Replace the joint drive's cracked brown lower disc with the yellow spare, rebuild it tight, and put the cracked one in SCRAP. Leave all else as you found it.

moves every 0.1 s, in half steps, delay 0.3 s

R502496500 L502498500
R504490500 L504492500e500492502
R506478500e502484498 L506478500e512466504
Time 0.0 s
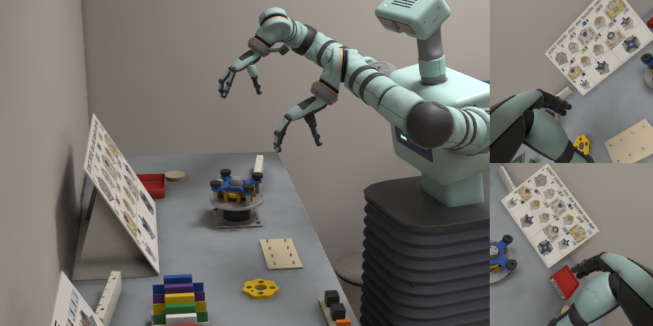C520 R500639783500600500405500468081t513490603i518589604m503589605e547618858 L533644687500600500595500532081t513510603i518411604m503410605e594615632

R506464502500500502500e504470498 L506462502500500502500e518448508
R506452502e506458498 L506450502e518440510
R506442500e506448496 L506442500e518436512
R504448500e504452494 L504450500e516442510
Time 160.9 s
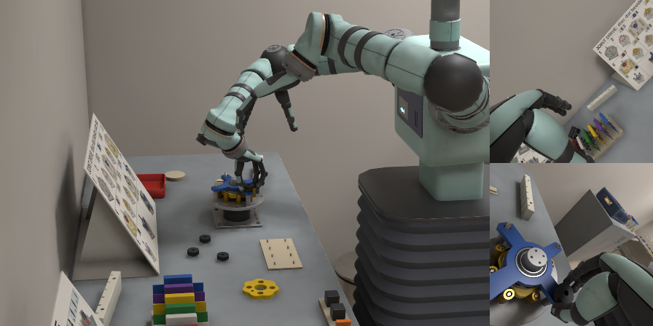C520 R505684726500600500589500545030t514518605i519561606m503561605e524615768 L514612617500600500599500512081t513510603i518411604m503410605e586576563

R502496504500604500500
R502496502500604500500
R502498502498604500500e540498571
R502498504498606502500
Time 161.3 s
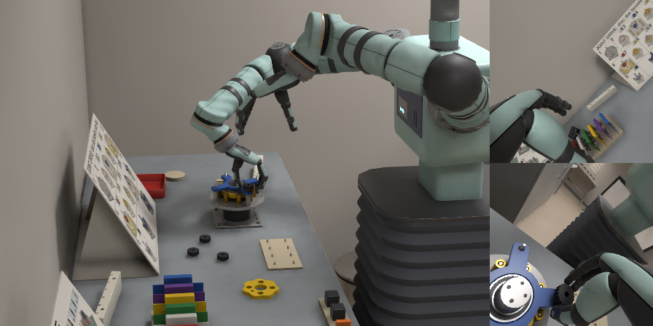C520 R505684726500600501594500467033t513517605i518562606m503562605e529615780 L514612617500600500599500512081t513510603i518411604m503410605e586576563

R502496504500606502500
R502498502498604500500e545476559
R502498502498600500500
R504496502500594502500
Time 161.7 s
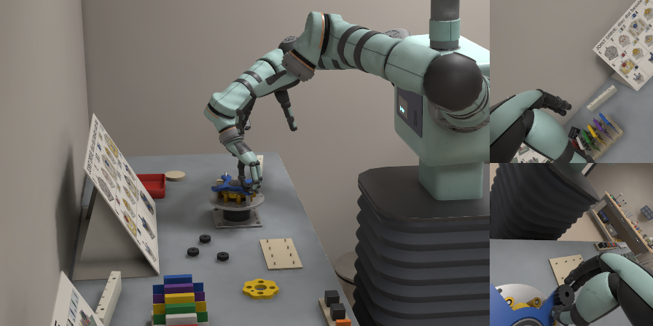C520 R505684726500600501533501406033t513517605i518562606m503562605e538613795 L514612617500600500599500512081t513510603i518411604m503410605e586576563

R504498502500586502500
R506496498498576502500
R508496496498568500500e520520520
R506496498498568500500e529560523
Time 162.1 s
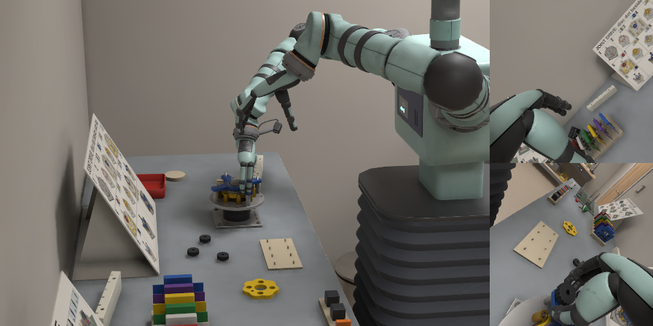C520 R505685727501600502465502406033t513517605i518562606m503562605e544605802 L514612617500600500599500512081t513510603i518411604m503410605e586576563

R502498500500584502500
R500496500500600504500
R500494500500606504500
R502496498500606502500
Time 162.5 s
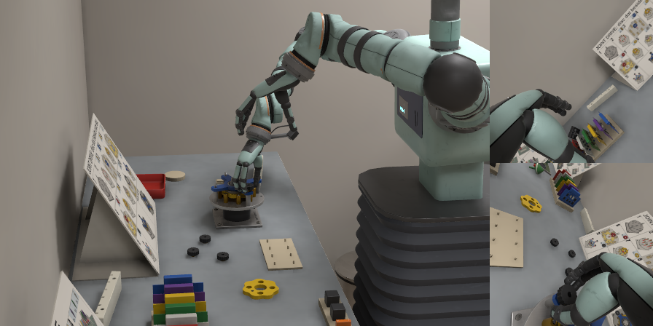C520 R506685726502600501424502434033t513517605i518562606m503562605e548613805 L514612617500600500599500512081t513510603i518411604m503410605e585576563

R502496498502606502500
R502496498504594502500e456544431
R502496498504556502500
hold
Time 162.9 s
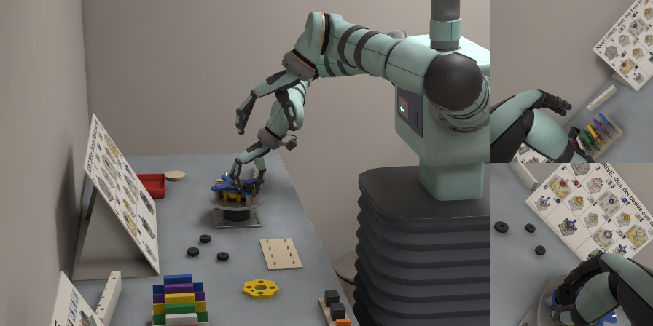C520 R505684726501600499402501518033t513517605i518562606m503562605e543626797 L514612617500600500599500512081t513510603i518411604m503410605e585576563

hold
hold
hold
Rt499505500i500495500m500496500
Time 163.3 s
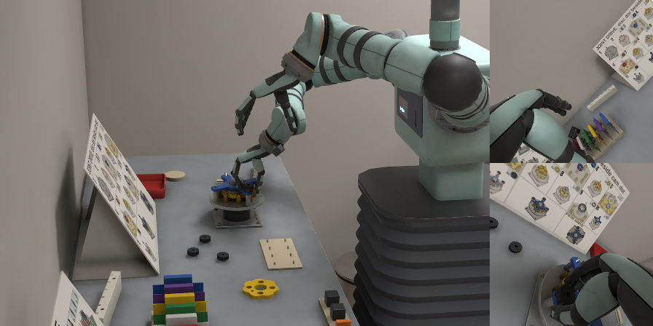C520 R505684726500600500406500534033t513517605i518562606m503562605e540629791 L514612617500600500599500512081t513510603i518411604m503410605e586576563

R502498500500498500500t499506500i500493500m500495500
R502498500500496500500t500506500m500495500
R502498502500490500500t500506499i500495499m500499500
R504496502500476500500t502519494i499486495m500495498
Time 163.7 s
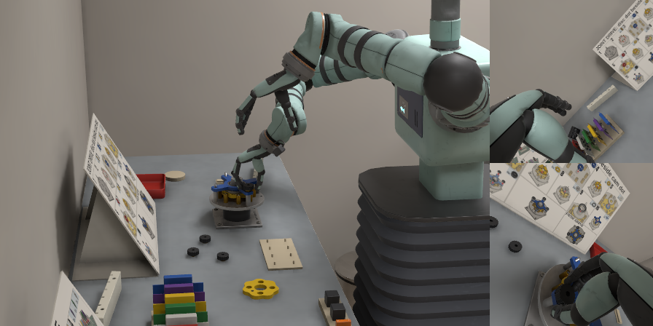C520 R505684726500600500406500533026t513520605i518558606m503559605e540629791 L514612617500600500599500512081t513510603i518411604m503410605e585576563

R504496500500458500500t503531486i499478491m500491496
R502498502500430500500t503528488
R502496502498406500500i499478492m501491497
R502496502498396500500t503526489i498479492
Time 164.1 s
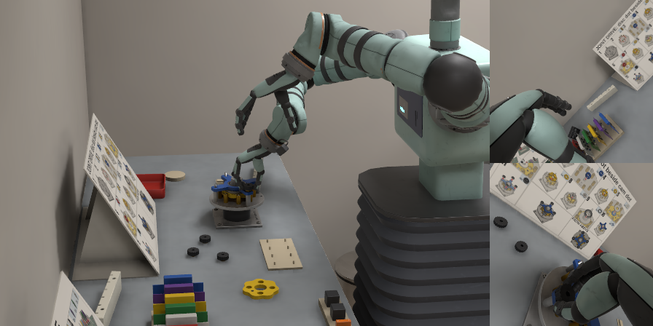C520 R505684726500600501401500515020t513524604i518557605m503556605e542627795 L514612617500600500599500512081t513510603i518411604m503410605e586576563

R502498502500396498500t503524491i498482494m501492498
R502496502498406498500t503519493i498484495m500494498e502436514
R502496500498414500500t502515495i498487496m500495498e484432494
R502498500498420500500t502509498i498491498m500497499
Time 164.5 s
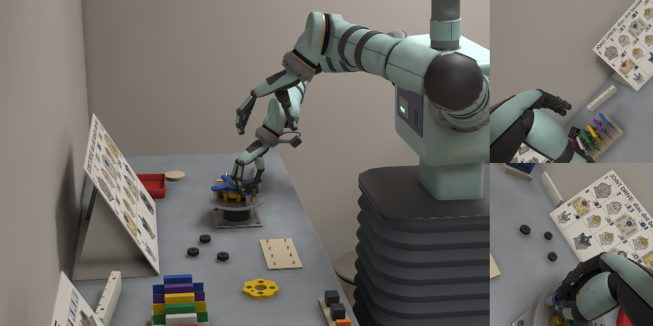C520 R505684726501600501423501437020t512524604i519556605m503556605e549616805 L514612618500600500599500512081t513510603i518411604m503410605e586576563

R500496502500426500500t501508498i498492498m501498500e480474482
R498496502500430500500t501510498i499491498e490520490
R500498500500420500500t500512497i499489497m501497499
R502496500500406498500
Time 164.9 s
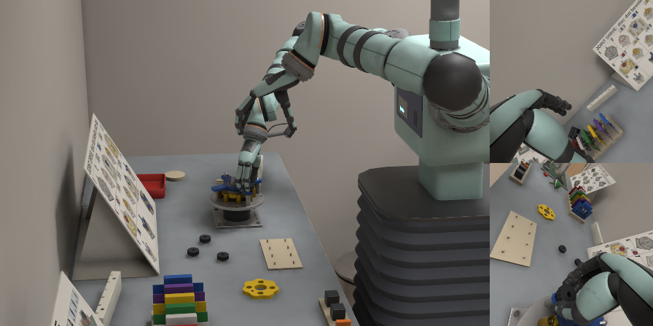C520 R505684726500600501471501404021t514523604i518557606m503556605e546605803 L514612617500600500599500512081t513510603i518411604m503410605e585576563

R502496500498396498500t499512497
R502498498498394500500
R502496498500394500500
R502496498502394500500e448508421
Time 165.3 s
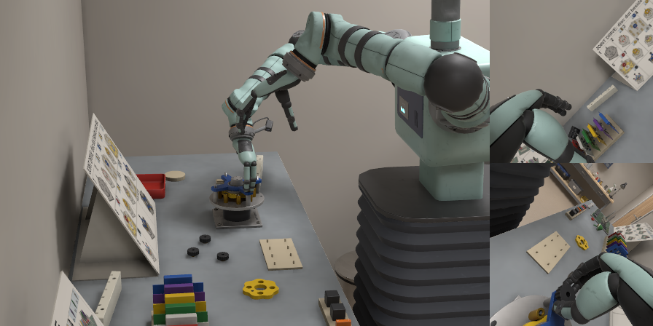C520 R505684726500600500532500405021t514523604i518557606m504556605e541614798 L514612618500600500599500512081t513510603i518411604m503410605e585576563

R502496498502394500500
R502496498502394500500t498513496
R502496498502394502500
R502496498502394502500
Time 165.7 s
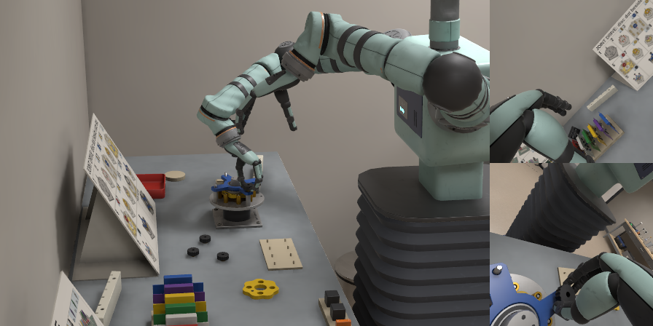C520 R505684726500600499590499456021t514522605i518556606m504556605e531617783 L514612618500600500599500512081t513510603i518411604m503410605e586576563

R504496498502394502500e477490441
R504496498502392502500t499515496i500489497
R504496498502392502500t499516495i500488496
R504496498502394502500t498517495m500497499
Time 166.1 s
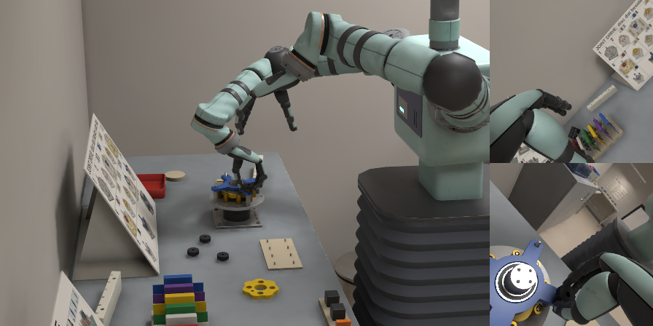C520 R505684726500600499594500534021t514522604i518556606m504556605e525616770 L514612617500600500599500512081t513510603i518411604m503410605e586576563

R504496498502418502500
R504496498502460502500
hold
hold
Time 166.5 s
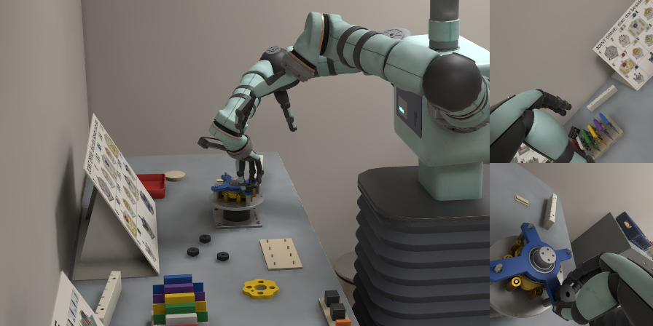C520 R505684726500600499548500588021t514523604i519556605m504556605e524616766 L513612617500600500599500512081t513510603i518411604m503410605e586576563

R504496500500502500500t499513496i499491497
R504496500500508500500t500504499i499497499m500499500
R504496500502524502500t500499500i500501500m500501500
R504496500502542502500t500499500i500501500m500502500
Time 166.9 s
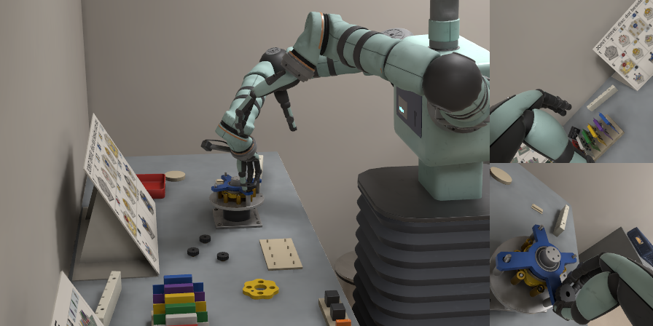C520 R505684726501600500544500590021t514523604i519556605m504556605e524617766 L513612617500600500599500512081t513510603i518411604m503410605e586576563

R502496500500570502500t500499500i500502500m500502500
R500498502500592500500t500498500i500502500m500503500
R500498502500602500500t500496500i500504500m500504500
R500498504500604500500i499503500
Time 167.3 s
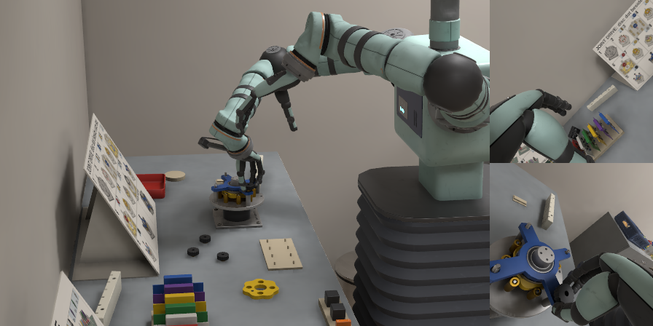C520 R505684726500600500578500563026t513520605i519559605m504558605e524615766 L514612617499600500599501512081t513510603i518411604m503410605e586576563

R500498504500604500500t499498500
R502496504500606500500m500501500
R502496504498606502500
R502498504498604502500
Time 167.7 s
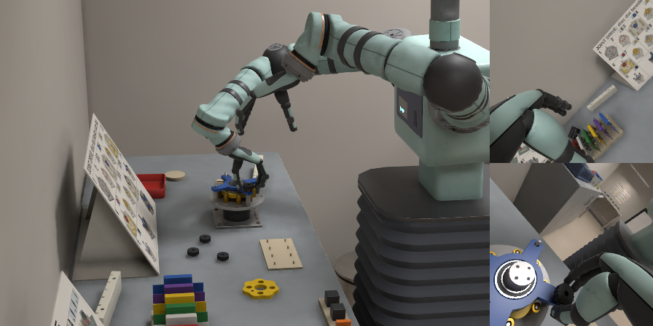C520 R505684726500600501600500499032t513517605i518562605m504561605e526615774 L514612617500600500599500512081t513510603i518411604m503410605e586576563

R502498504500604500500e542494571
R502498504498604500500
R502498502498604500500
R504498502498604500500e543472555
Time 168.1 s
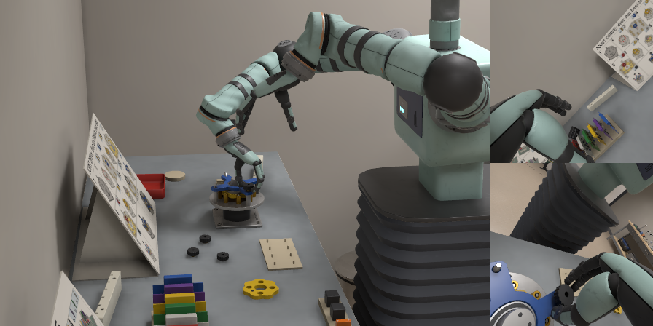C520 R505684726500600501568501427033t513517605i518562605m504562605e534615789 L514612617500600500599500512081t513510603i518411604m503410605e586576563

R504498502500598502500
R504496502500590502500
R504496500498582502500
R506496498498572500500e514494514
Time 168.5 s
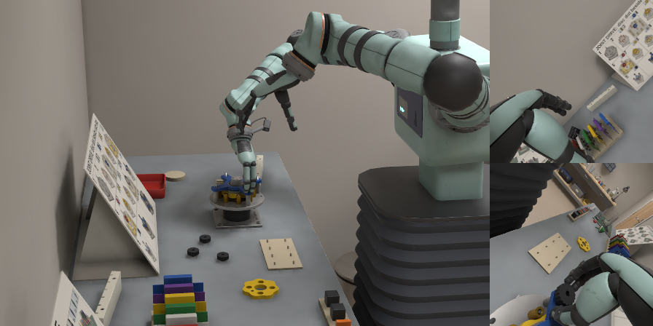C520 R505684727500600501497501400033t513517605i518562605m504562605e543609801 L514612618500600500599500512081t513510603i518411604m503410605e586576563

R508496496498568500500e524544519
R506498500500580500500e524566515
R502498502500594502500
R500496500500604504500
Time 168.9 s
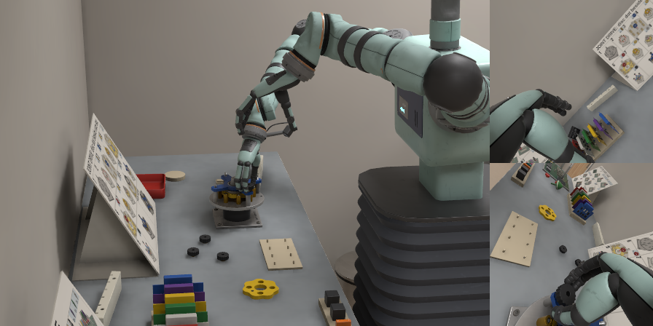C520 R506684726501600501443501418033t513517605i518562605m504562605e547608805 L514612617500600500599500512081t513510603i518411604m503410605e585576563

R500496498500606504500
R500496498502606502500
R502496498502606500500e454552431
R502496498504576502500
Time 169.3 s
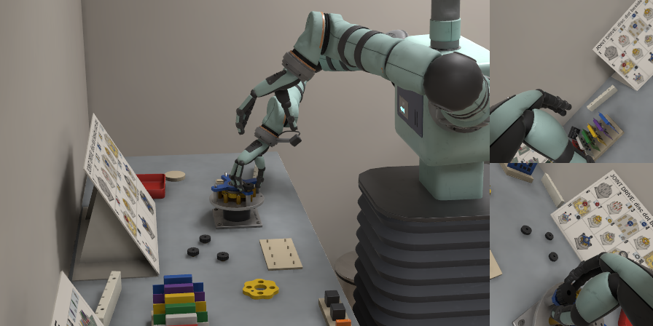C520 R505684726501600499402501479033t513517605i518562605m504562605e547622802 L514612618500600500599500512081t513510603i518411604m503410605e585576563

R502496500504532502500
hold
hold
R504498502502500500500
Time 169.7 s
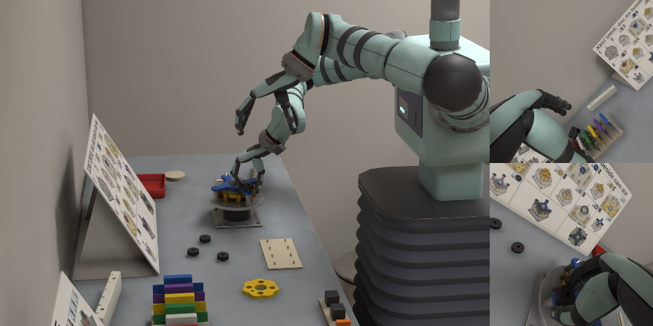C520 R505684726500600499406500533033t513517605i518562605m504562605e540629792 L513612617500600500599500512081t513510603i518411604m503410605e585576563

R502498500
Rt500504500i500496500m500497500
Rt500506500i500494500m500496500
R502496502500498500500m500496500
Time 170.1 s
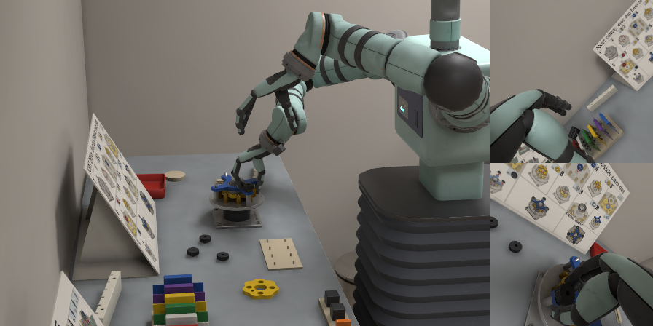C520 R505684726500600500406500534033t513517605i518562605m504562605e540629791 L514612617499600500599500512081t513510603i518411604m503410605e585576563

R502496502500494500500t500502500i500498500
R504498502500488500500t501514496i499490497m500497499
R504498500500474500500t503527489i499481493m500492497
R502498500500456500500t503532485i499477491m500490496
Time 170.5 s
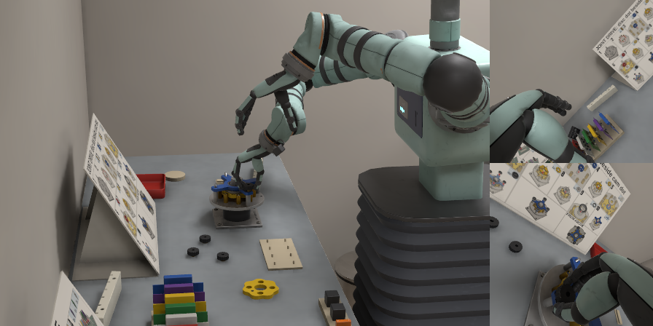C520 R505684726500600500405500532024t513521605i518558606m504558605e540629792 L514612617500600500599500512081t513510603i518411604m503410605e585576563

R502496502500428500500t503533484i499476490m500489496
R502496502498406500500i498476490
R502496502498396500500e533440549
R502496502498396500500t505528487i497480492m501491497
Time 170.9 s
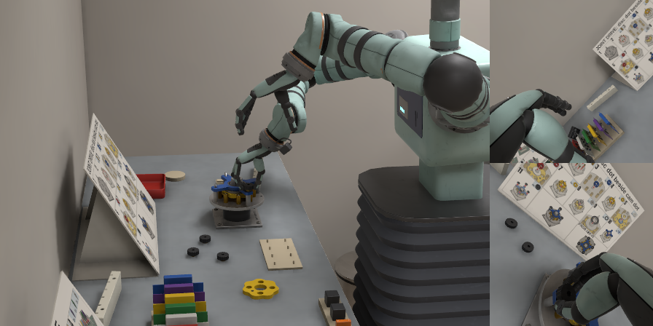C520 R505684726501600501400501497019t513525604i519556605m503556604e545625798 L514612617500600500599500512081t513510603i518411604m503410605e586576563

R500496502498406500500t505521492i496485495m501494498
R500496500498414500500t505515495i497489496m501496499e484440492
R500496500498420500500t503510497i498492497m501498499
R498496502500428500500t503508498i499493498e478476481
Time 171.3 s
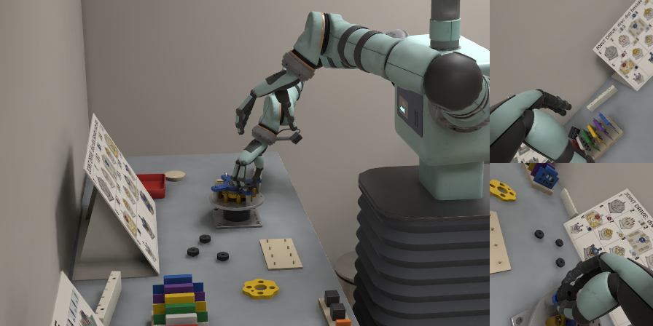C520 R506684726500600501435501424019t512525604i519556605m503557605e549613806 L514612618500600500599500512081t513510603i518411604m503410605e585576563

R498496500500430500500t502510497i499491498e490520490
R500496500500418500500t501518494i499486496m500495499
R502496500498404500500t502529487i499479492m500492497
R502496498498396498500t502532484i499476490m501490496
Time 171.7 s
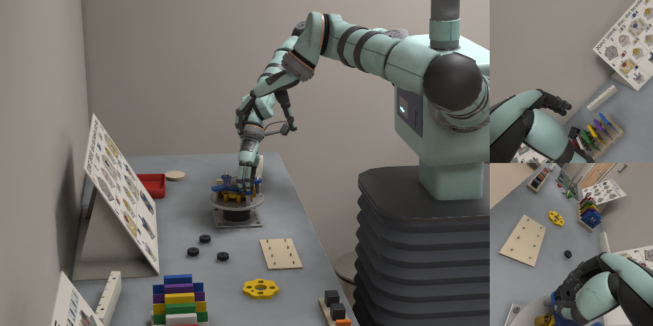C520 R505684727500600501479501402021t515523604i518557605m503557604e545608803 L514612617500600500599500512081t513510603i518411604m503410605e585576563

R502496498500394498500t502531485
R504496496500394500500t503531485i496476490m501489496
R504496496502394500500t505529487i493480492m500489496
R504496498502394500500t507524491i492485495m500492498e452500419
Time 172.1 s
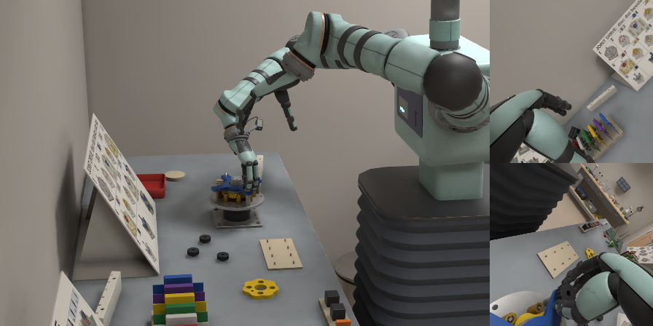C520 R505684727500600499560499420017t510525603i525553604m504556604e538616794 L513612618500600500599500512081t513510603i518411604m503410605e585576563

R504496498502394502500t507518494i493489496m500495499
R504496496502394502500t506514496i496491497m500497499
R504496498502394500500t503510498i498493498m500498500
R504496498502394500500t499508499i499494499m501500500e479492442
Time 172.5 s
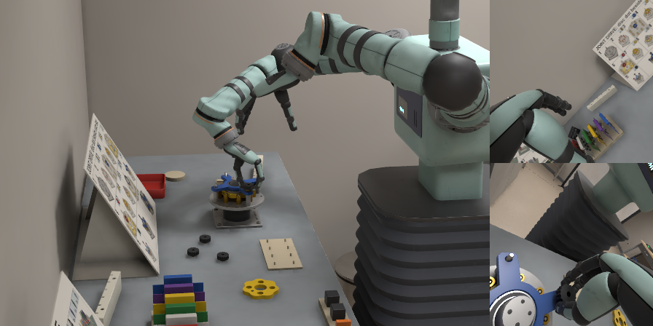C520 R505684727500600499597500477020t513523604i519555605m503555605e529617779 L514612618500600500599500512081t513510603i518411604m503410605e586576563

R504496500502394502500t497507499i499495499
R502498500502394502500t496508498
R502498498502394502500t496507498
R504496498502422502500t496506498i500495499e498498490
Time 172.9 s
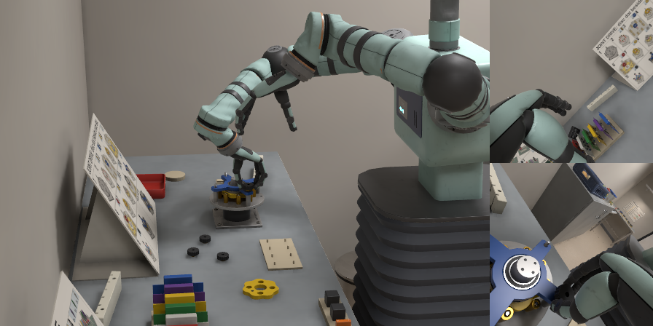C520 R505684726500600499584500554022t517522605i517556606m504556605e524616768 L514612617500600500599500512081t513510603i518411604m503410605e586576563

R504498500502464502500t496510497i500493498m500498499
Rt496515496i500489497m500497499
Rt497520493i500486495m500495498
Rt498522492i500485495m500494498
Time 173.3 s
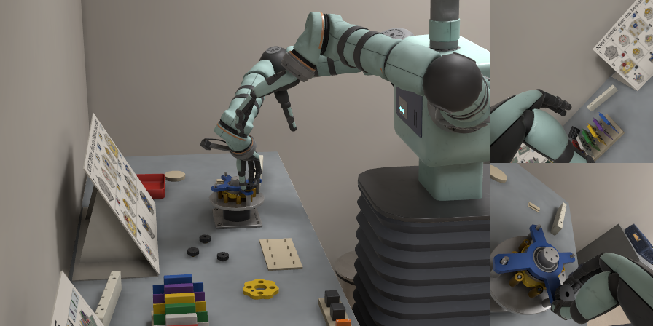C520 R505684726500600500543500590022t516522604i517556606m504556605e524616766 L514612617500600500599500512081t513510603i518411604m503410605e586576563

R504496500500502500500t499511497i500493498m500497499
R504496500500506500500t500499500i499501500m500501500
R504496500500518502500t500498500i499502500
R502498500500534502500t500498500i499502500m500502500
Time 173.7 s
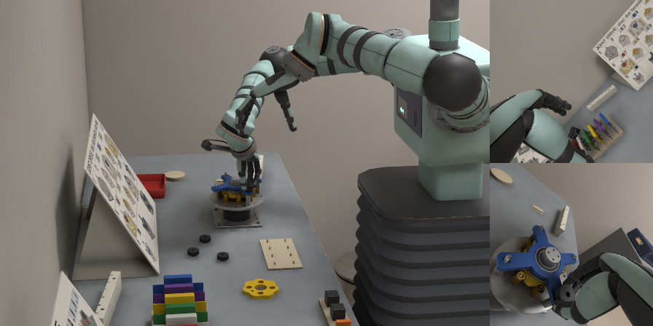C520 R505684726501600500544500590021t515523604i518556605m504556605e524616766 L513612617500600500599500512081t513510603i518411604m503410605e586576563

R502498500500558500500t500498500i500502500m500502500
R500498502500584500500t500497500i500503500m500504500
R500496502500600502500t500497500i500503500
R500496502500604500500i500503500
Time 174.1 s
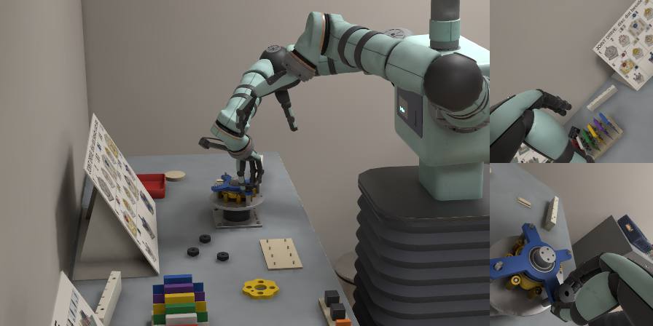C520 R505684726500600500566500575026t515520604i517559605m504558605e523615766 L514612617499600500599501512081t513510603i518411604m503410605e586576563

R500498504500606500500t499498500
R502498504500606500500t498499500
R502496504498604500500m500501501
R502498504498604500500i500499500
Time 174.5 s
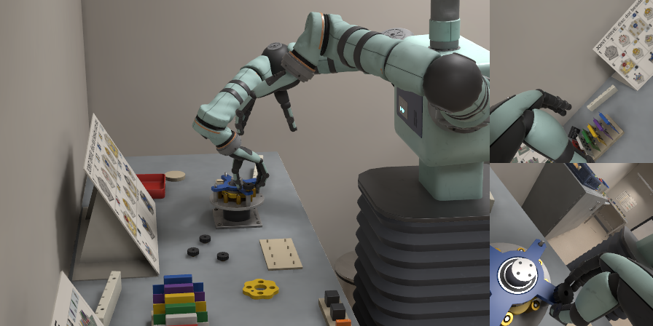C520 R505684726500600501600500496033t515517604i517563606m504561605e526614773 L514612617500600500599500512081t513510603i518411604m503410605e586576563

R502498504500604500500t499500500e540494571
R502496502500604500500
R504498502498604502500m499500500
R504498502498604502500e545476561
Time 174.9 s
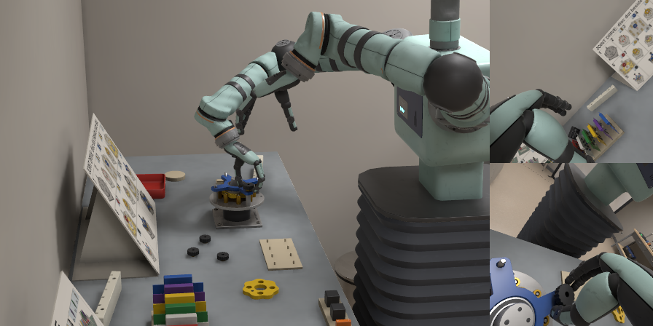C520 R505684726500600501574500433033t513517604i517562606m504562606e533614787 L514612617500600500599500512081t513510603i518411604m503410605e586576563

R502496502498600502500
R502496502500594502500
R504496500500586502500
R506496498498574500500
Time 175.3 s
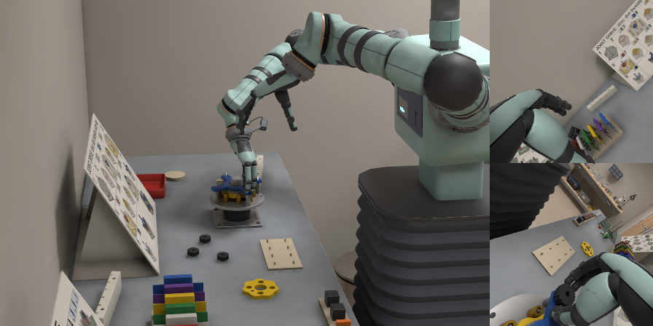C520 R505684726500600501505501400033t513517604i517562605m503562606e542609800 L514612618500600500599500512081t513510603i518411604m503410605e586577563

R508496496496566500500e518516518
R506498498498568500500e529556525
R504498500500582502500
R502496502500598502500
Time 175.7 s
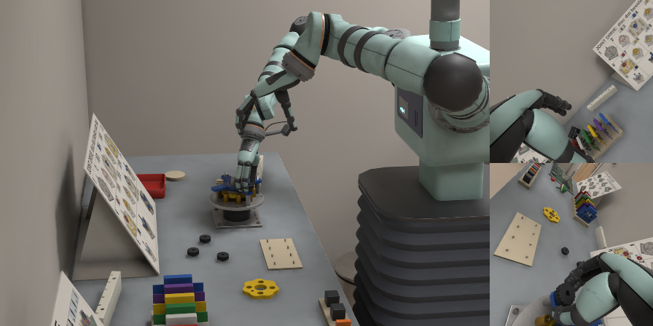C520 R505684726501600501449501414033t513517604i517562605m503562606e546604803 L514612617500600500599500512081t513510603i518411604m503410605e585576563

R500496500500606502500
R500496498502606502500
R500496498502604502500
R502496498504598502500
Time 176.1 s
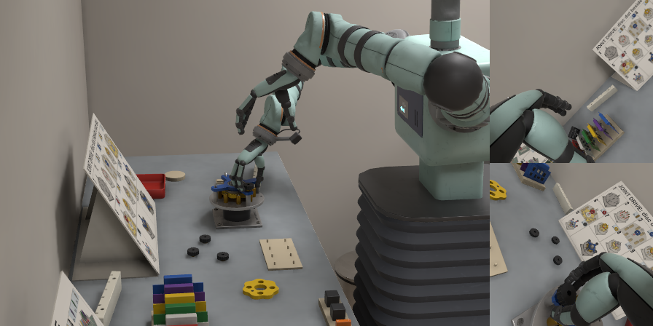C520 R505684726502600499403501478033t513517604i517562605m503562606e547618803 L514612618500600500599500512081t513510603i518411604m503410605e585576563

R504496498504560502500
R504496500504520502500
hold
hold
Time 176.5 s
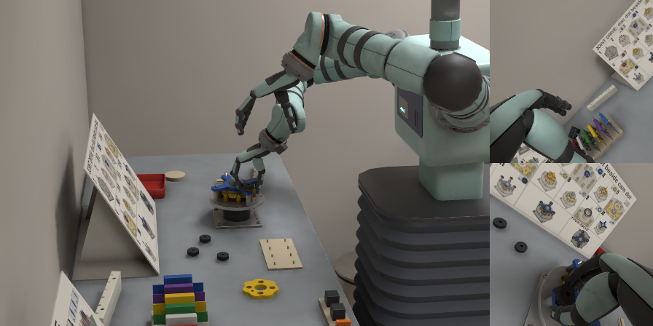C520 R505684726500600499405500532033t513517604i517562605m503562606e540628792 L513612617500600500599500512081t513510603i518411604m503410605e585576563

hold
hold
Rt500505500i500494500m500494500
R502498500500498500500
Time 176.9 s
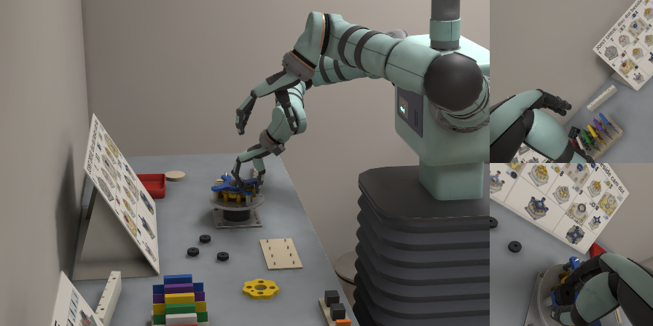C520 R505684726500600500406500534033t513517604i517562605m503562606e539628791 L514612617499600500599500512081t513510603i518411604m503410605e586576563

R502498500500494500500t500505500i500495500m500494500
R502498502500490500500t500501500i500498500m500499500
R502496502500476500500t501512497i500490497m501496498
R504496500498458500500t502526490i499481493m501491496e517478530
R504498500498430500500t503533485i499476490m501488495
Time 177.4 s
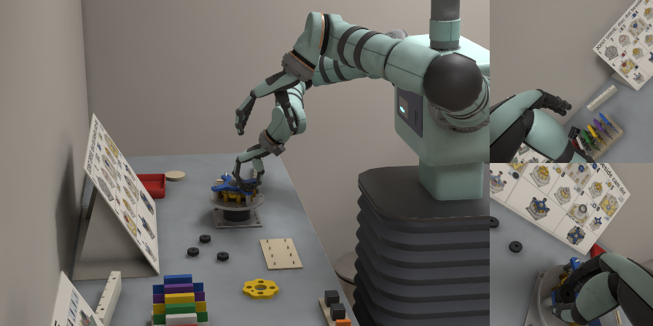C520 R505684726500600500405500531024t513521605i517558606m503557606e540628792 L514612617500600500599500512081t513510603i518411604m503410605e586576563

R502496500500406500500t503530486m500490495
R502496502500398500500t504530487i501476491m500489496
R504496502498398500500t503527489i503479493m500490497
R504496500498406498500t501524491i501481494m501492498
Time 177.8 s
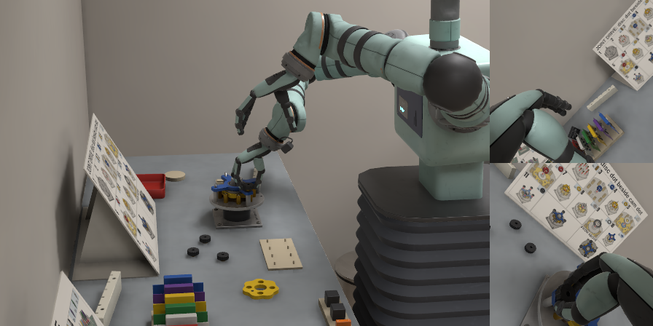C520 R505684726500600500401500490020t513524604i515557605m504555605e546621801 L514612617500600500599500512081t513510603i518411604m503410605e586576563

R504496500498416498500t501518494i498485495m501494498e484434492
R502496500498422500500t501510497i498490497m501496498
R500496502500428500500t501507498i500492498m501497499e478468481
R500496502500432500500t501505499i500494498e490514490
